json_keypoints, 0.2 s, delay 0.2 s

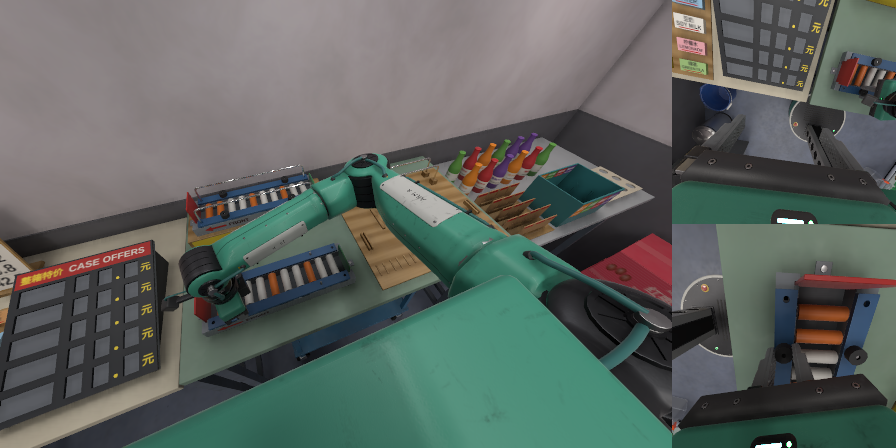R 401 123 898, 1 1 -100, 98 22 1, 24. L 352 414 1173, 0 0 -100, 0 -100 0, 110. Base. Head -22 50. Camera 126 -26 1476, 59 -24 -77, -37 -93 0
{"right": {"points": [399.7, 122.1, 1017.6, 379.3, 118.2, 897.3, 422.4, 127.8, 897.8]}, "left": {"points": [352.1, 414.0, 1292.9, 352.0, 348.7, 1173.0, 351.9, 478.7, 1172.7]}, "base": [0.0, 0.0, 0.000], "head": [-0.384, 0.871]}

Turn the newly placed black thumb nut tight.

{"right": {"points": [399.6, 123.2, 1017.7, 387.3, 135.4, 897.6, 414.2, 112.9, 897.7]}, "left": {"points": [352.1, 413.9, 1292.9, 351.9, 348.7, 1173.0, 351.8, 478.7, 1172.8]}, "base": [0.0, 0.1, 0.000], "head": [-0.383, 0.871]}
